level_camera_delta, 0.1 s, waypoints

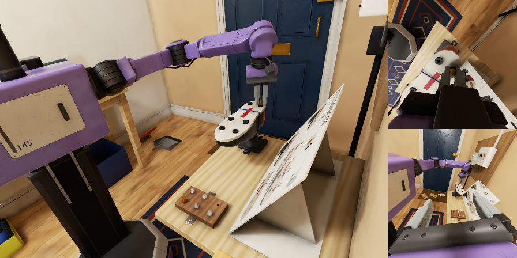R -362 120 295, 67 15 73, 71 -41 -57, 94. L 191 327 707, 0 100 0, 99 0 -15, 14. Camera 1293, -7 50 86, 99 14 0

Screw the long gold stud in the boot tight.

R501500500 L501500500500566500496
